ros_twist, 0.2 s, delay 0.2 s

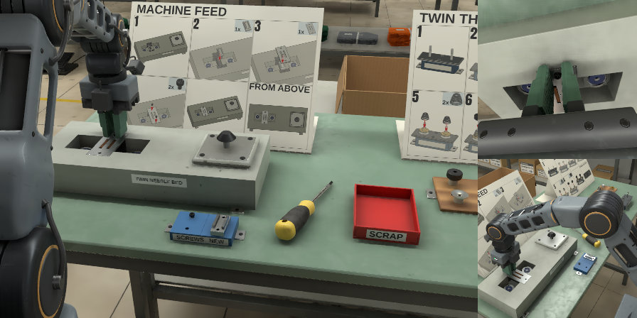R 576 70 75, -1 0 -100, -4 -100 0, 14. Base. Camera -324 -314 516, 87 13 -48, 15 -99 -1

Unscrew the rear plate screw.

twist: {linear: {x: 0.000, y: 0.000, z: 0.000}, angular: {x: 0.00, y: 0.00, z: 0.00}}
gripper: {position: 0.000}
cmd_vel: {linear: {x: 0.000, y: 0.000}, angular: {z: 0.00}}
